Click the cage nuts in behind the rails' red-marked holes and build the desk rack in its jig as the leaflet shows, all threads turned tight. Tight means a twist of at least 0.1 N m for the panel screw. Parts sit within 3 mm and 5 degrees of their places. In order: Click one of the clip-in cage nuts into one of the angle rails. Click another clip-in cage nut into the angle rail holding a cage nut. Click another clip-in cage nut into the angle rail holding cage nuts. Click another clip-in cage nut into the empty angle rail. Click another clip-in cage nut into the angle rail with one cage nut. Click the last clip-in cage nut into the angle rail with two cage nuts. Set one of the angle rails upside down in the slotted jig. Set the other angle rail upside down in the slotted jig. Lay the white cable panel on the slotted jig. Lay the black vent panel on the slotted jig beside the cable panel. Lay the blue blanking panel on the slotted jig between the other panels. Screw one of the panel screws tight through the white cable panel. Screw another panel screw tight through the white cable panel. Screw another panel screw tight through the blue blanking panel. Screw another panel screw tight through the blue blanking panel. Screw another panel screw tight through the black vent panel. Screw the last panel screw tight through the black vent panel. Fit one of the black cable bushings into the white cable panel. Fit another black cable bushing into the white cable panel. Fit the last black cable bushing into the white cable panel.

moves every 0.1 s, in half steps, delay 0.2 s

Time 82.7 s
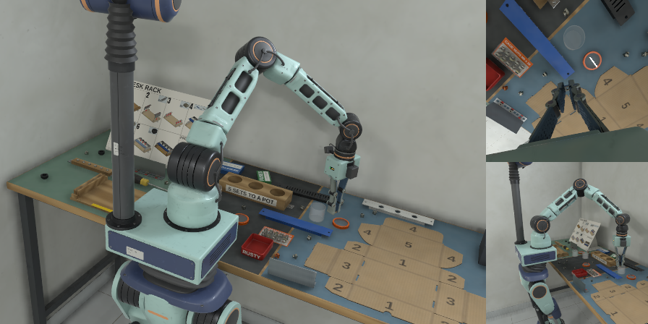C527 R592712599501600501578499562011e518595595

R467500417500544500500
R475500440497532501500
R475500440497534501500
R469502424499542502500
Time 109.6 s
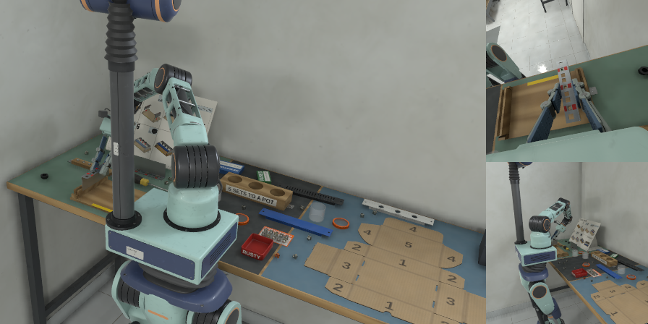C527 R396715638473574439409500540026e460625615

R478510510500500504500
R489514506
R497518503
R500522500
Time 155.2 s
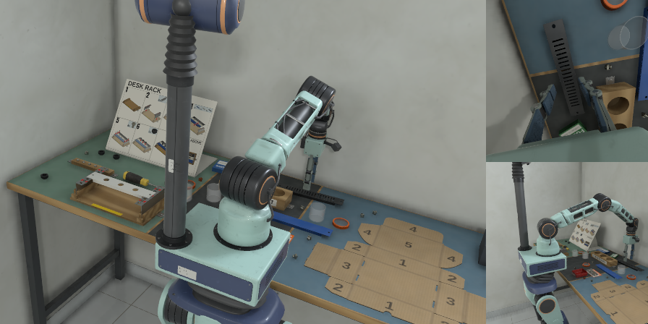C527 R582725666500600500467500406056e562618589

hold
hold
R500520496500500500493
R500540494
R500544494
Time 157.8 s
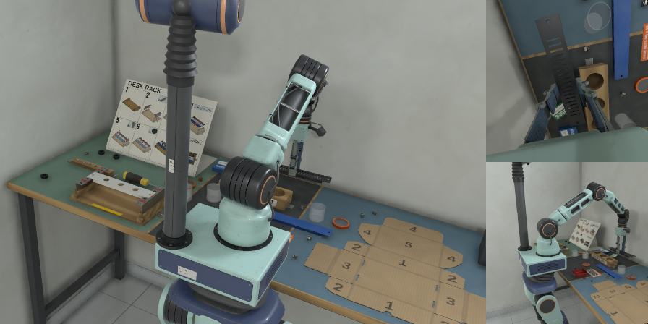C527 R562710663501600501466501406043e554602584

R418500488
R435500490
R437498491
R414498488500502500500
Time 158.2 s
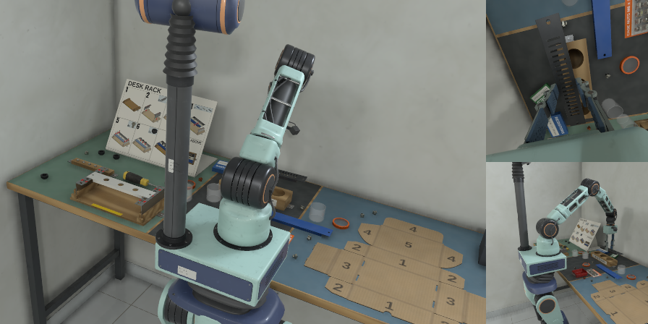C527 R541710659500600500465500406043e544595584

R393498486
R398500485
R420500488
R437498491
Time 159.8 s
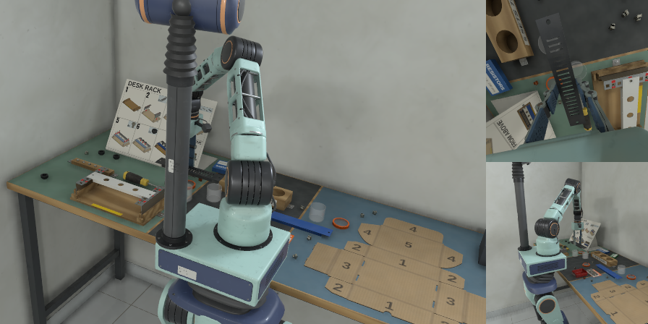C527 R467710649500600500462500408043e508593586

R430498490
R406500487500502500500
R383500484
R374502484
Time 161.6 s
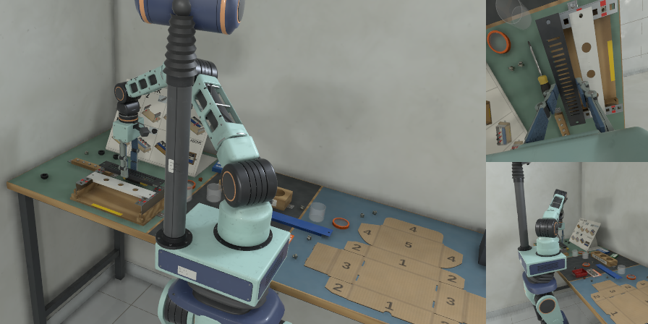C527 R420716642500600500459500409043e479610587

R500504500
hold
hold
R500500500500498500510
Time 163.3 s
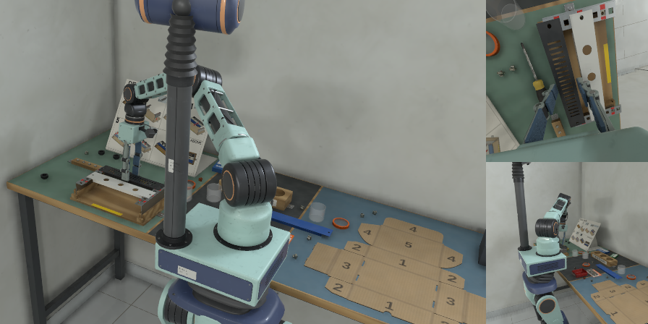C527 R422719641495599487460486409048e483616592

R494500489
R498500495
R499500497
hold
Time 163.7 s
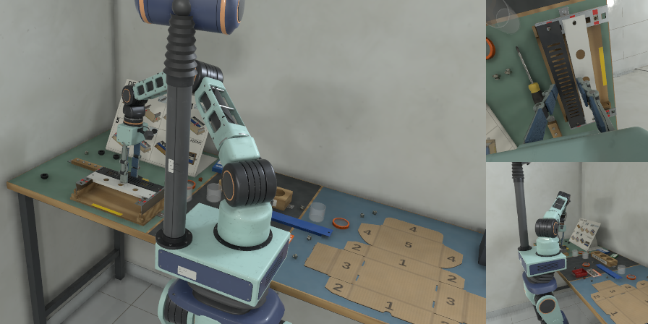C527 R421719638495599488460486409048e483613591

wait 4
R501492503
R502480505
R502470505
R501470503
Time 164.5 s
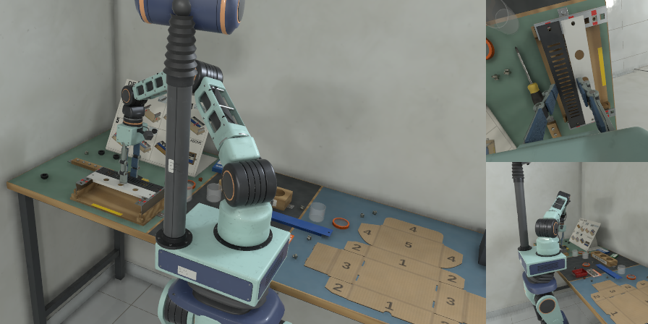C527 R421718637495599487460486409048e483613591

R500480500
R500492500
hold
hold
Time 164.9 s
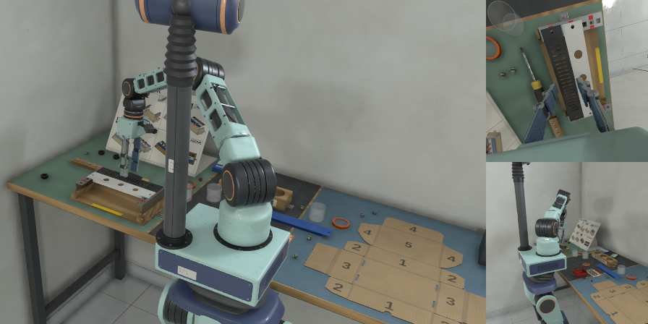C527 R421713638495599488460486409048e484610590

R533496494501500498508
R570494488
R604492485503500499500
R619496480
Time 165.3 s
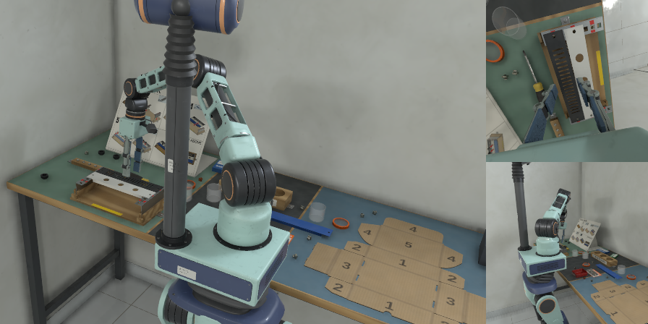C527 R426712637496599488460487409053e485608590

R624498478503500499500
R622500477503500499500e576448478
R605500481
R587500484501500498500
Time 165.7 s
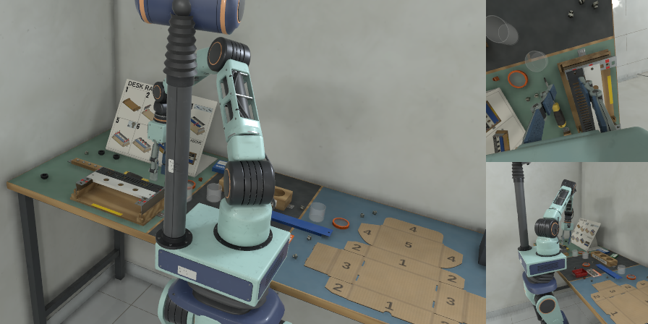C527 R451712633495599491460489409056e500594586

R566500488
R560500491
R579500487501500498500
R603500482502500496500
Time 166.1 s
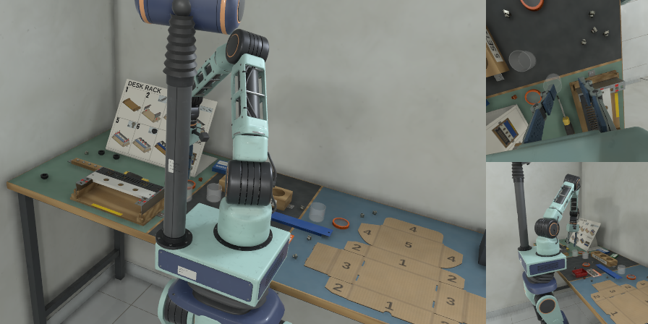C527 R469712630496600492460491409056e512587581

R610498481
R598500484503500499500
R574500488
R558500490501500498500
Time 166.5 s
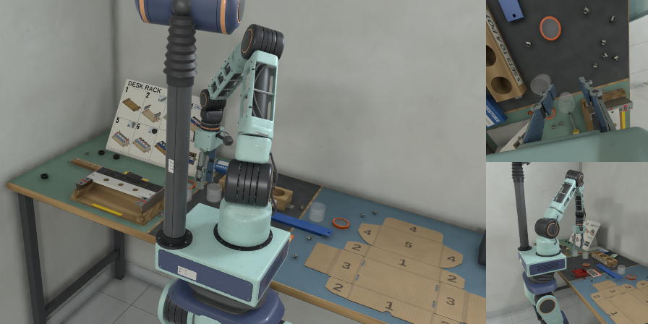C527 R490712627497600493460492409056e521582576

R570500488
R593500485502500496500
R610500481
R608500480503500499500
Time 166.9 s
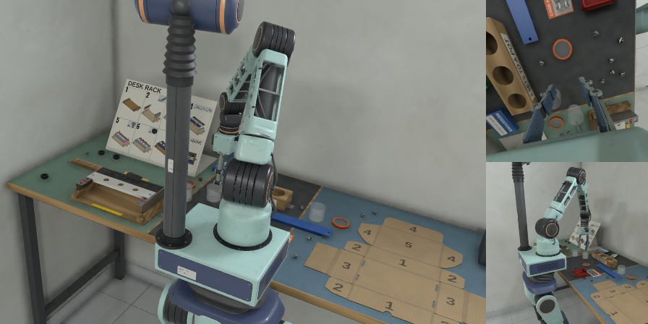C527 R505712624497600494460494409056e528579572

R586500486503500499500
R560500491
R561500489
R580500486501500498500
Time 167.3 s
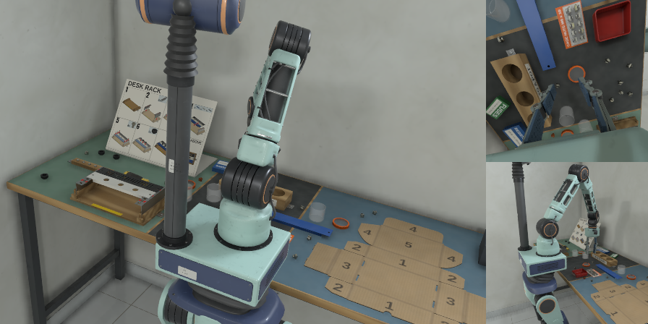C527 R526712621498600497460496409056e537576566

R603500482503500499500
R617500480503500497500
R623502480503500497500
R619508480
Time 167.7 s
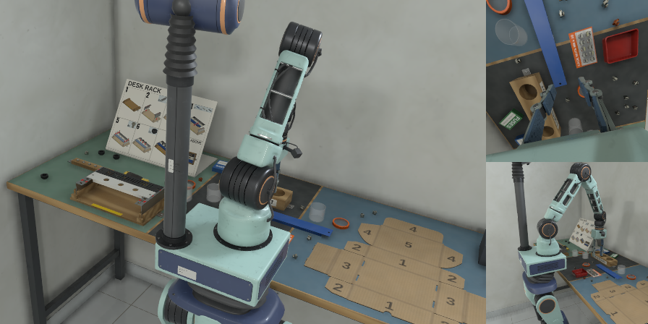C527 R548712617499600498460498408056e546576560

R596528484503500499500
R568550487
R539560495
R515556500
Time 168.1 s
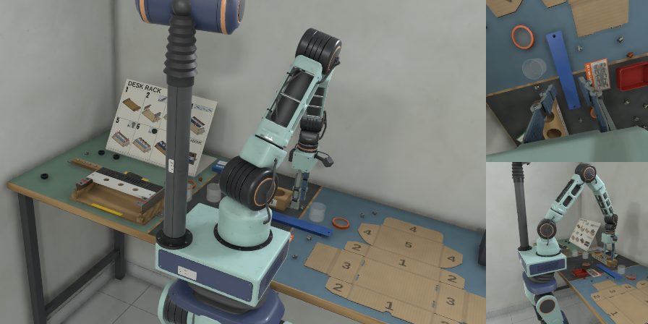C527 R568716614499600500460500408056e554578558

R502534501
R500512500
hold
hold
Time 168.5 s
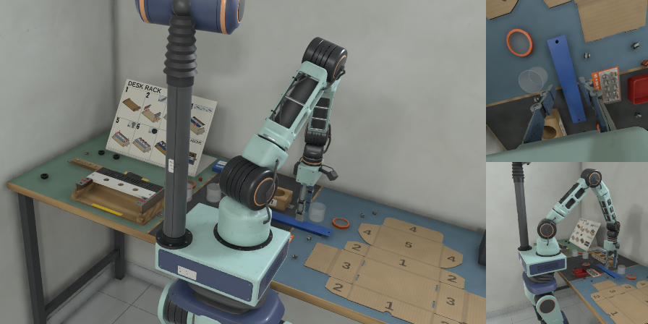C527 R571725613500600500460500408056e560584563

hold
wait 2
R497520497500500500493
R496540494
R498542495
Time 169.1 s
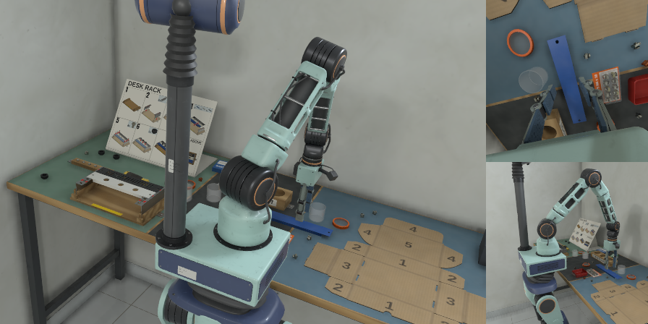C527 R571725613500600500460500408056e560584563

R499530497
R501516498
hold
hold
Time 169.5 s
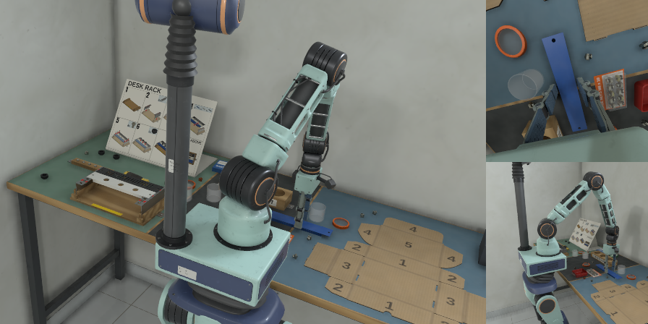C527 R571734612500600500460500408049e561589568

R500500500500498500460
R500500500500498500460
R500500500500500500460
R500500500500500500460
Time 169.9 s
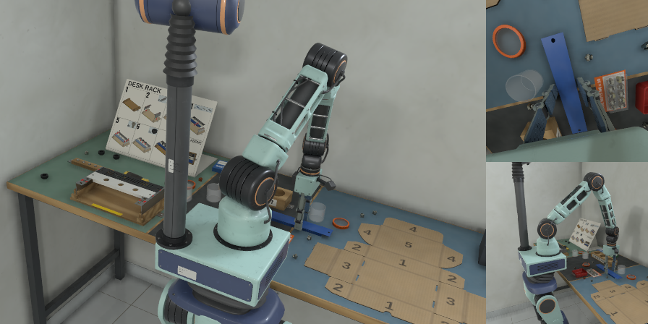C527 R571734612500600500461500408047e561589568

R500500500500500500490
R500500500500500500490
R500500500500500500490
hold
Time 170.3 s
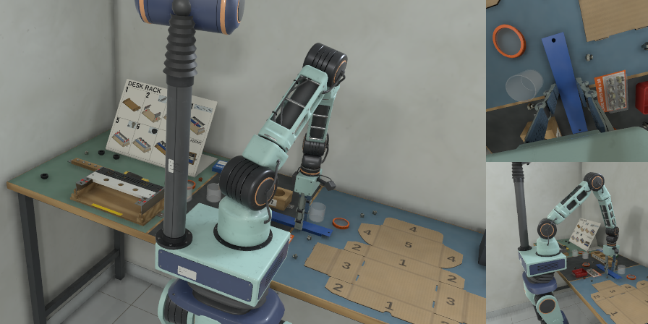C527 R571734612500600500461500408043e561589568

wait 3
R500474500
R500446500
R500418500
R499408502
R500418500
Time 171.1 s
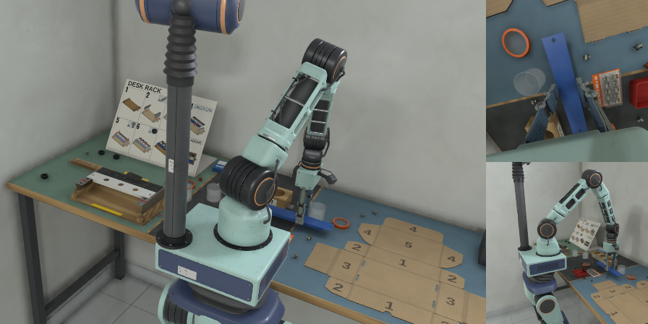C527 R571724612500600500461500408043e559583562

R500438500
R500468500
hold
hold
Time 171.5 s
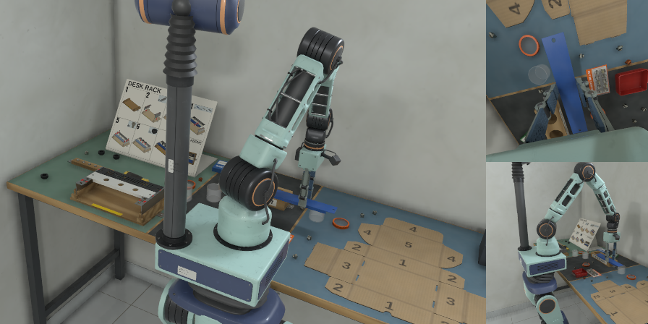C527 R571710612500600500461500408043e555577555

hold
hold
B500501500
B499503500
B497506500
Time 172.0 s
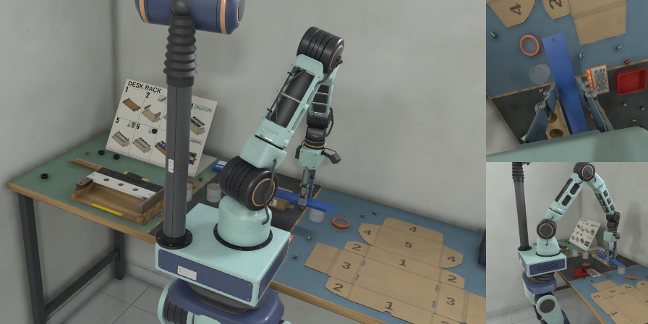C527 R571710612500600500461500408043e555576554

B496509500
B496512500
B495514500
B494516500
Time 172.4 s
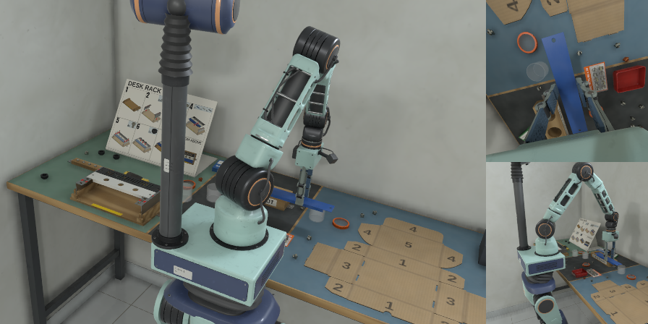C527 R568710612500600500461500408043e552576554

B493519500
B492521500
B492523500
B491525500
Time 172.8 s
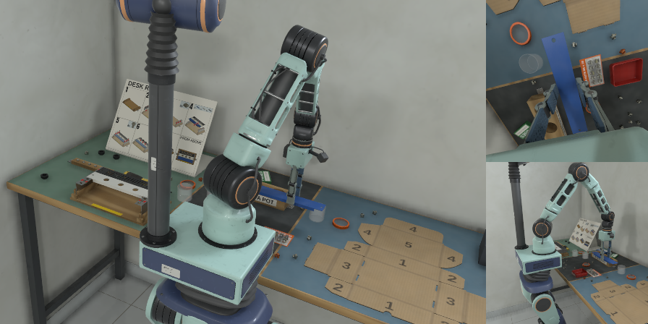C527 R560710613500600500461500408043e545576555

B490528500
B489530500
B489531500
B488532500
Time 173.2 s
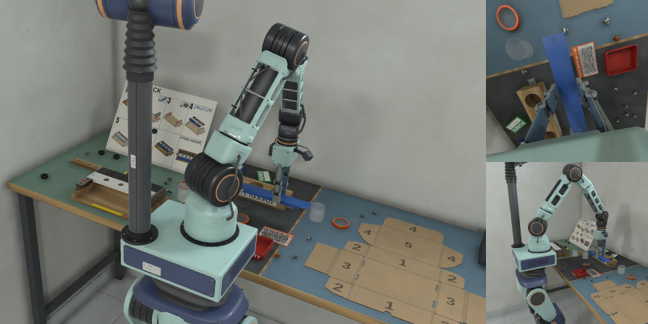C527 R548710614500600500461500408043e534576555

B487533500
B487535500
B487537500
B486537500
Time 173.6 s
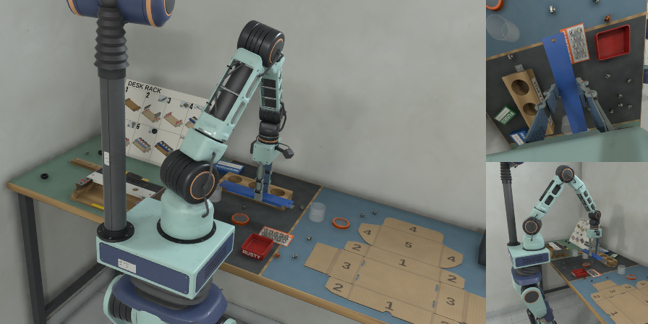C527 R533710614500600500461500408043e519576556

B486538500
B486539500
B486539500
B485540500
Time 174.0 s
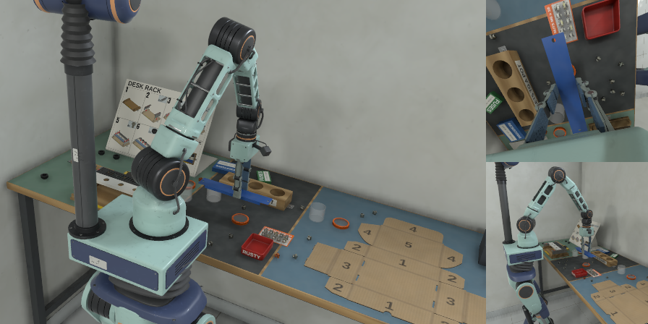C527 R515710615500600500461500408043e502576557

B485541500
B485541500
B485540500
B485539500
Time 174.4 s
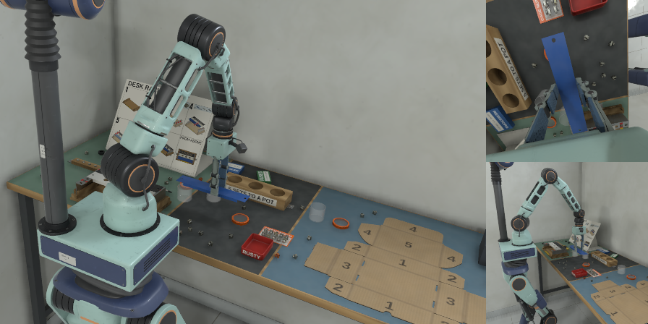C527 R497710617500600500461500408043e483576559

B485540500
B486539500
B486538500
R502500501 B486537500
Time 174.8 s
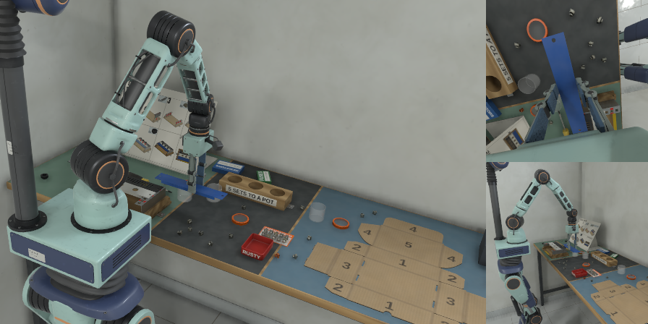C527 R478710618500600500461500408043e465576560

B487536500
B487535500
B488534499
B488532499
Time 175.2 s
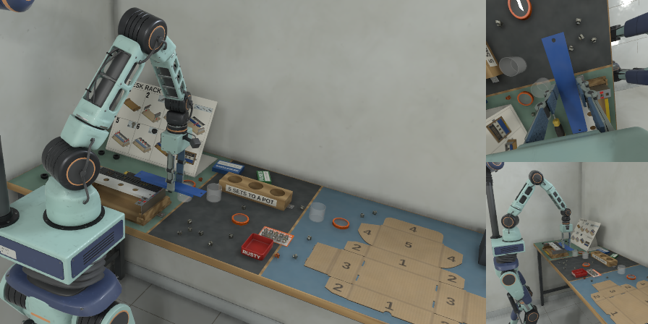C527 R462710619500600500461500408043e448576561

B489530500
B489528501
B490527500
B491525500
